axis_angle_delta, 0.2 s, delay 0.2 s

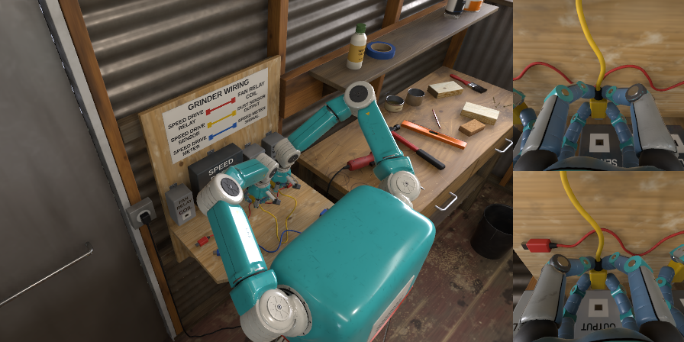R 462 -194 941, 25 -1 -97, 72 67 18, 19, tips 0 -13 121, 13 0 122, 0 19 122, -20 0 122. L 462 -92 935, 23 -1 -97, -66 73 -16, 19, tips 0 13 122, 13 0 122, 0 -19 123, -20 0 123. Base. Camera -213 553 1964, 52 -51 -68, -70 -72 -1

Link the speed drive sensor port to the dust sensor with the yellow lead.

right position: 3.4 -0.1 0.8; rotation: 0.29 0.96 0.00 1.2; gripper: 0.4; thumb: 0.0 1.3 -0.7; index: -2.1 0.2 -1.3; middle: -0.1 -2.4 -1.4; ring: 2.4 0.2 -1.4
left position: 4.1 0.0 1.6; rotation: -0.81 0.05 -0.58 0.9; gripper: 0.4; thumb: 0.0 -1.4 -0.9; index: -2.2 0.0 -1.4; middle: -0.2 2.5 -1.4; ring: 2.6 0.0 -1.5
base: 0.0 0.0 0.0
